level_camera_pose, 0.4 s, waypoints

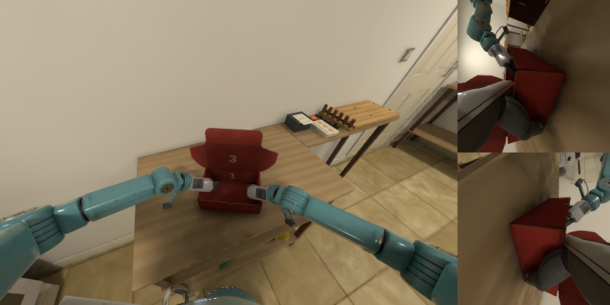R 120 562 366, 16 69 70, -99 9 14, 6, tips 15 32 123, 22 53 125, 4 54 125. L -93 560 384, 4 79 61, -100 -1 7, 19, tips 14 -31 123, 21 -65 124, 4 -64 123. Base. Camera 583, 0 69 72, 100 0 0
R530640341516569570401509514006t500500500i500500500m500500500 L477640346504579561400499507019t500500500i500500500m500500500 B500500500

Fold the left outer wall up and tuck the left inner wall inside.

R530642342518568571402510515000t500507498i499494497m500498500 L476640346513580559401506513000t505462483i499525492m500512497
